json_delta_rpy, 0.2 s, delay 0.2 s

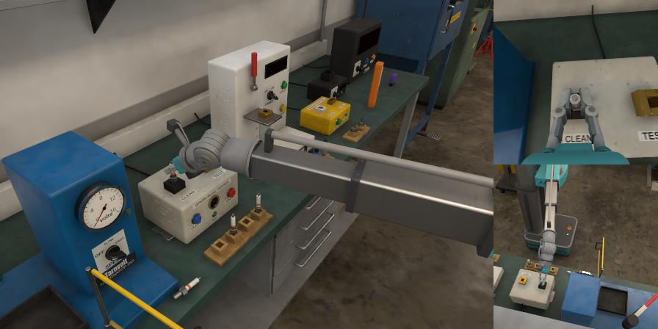R 250 -994 191, -1 -79 -61, -100 1 0, 10. Camera 742 -359 732, -65 -51 -56, -62 79 0

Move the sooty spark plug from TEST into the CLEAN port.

{"arm": {"position": {"x": -0.7, "y": -0.6, "z": 0.0}, "grip": 0.48}}
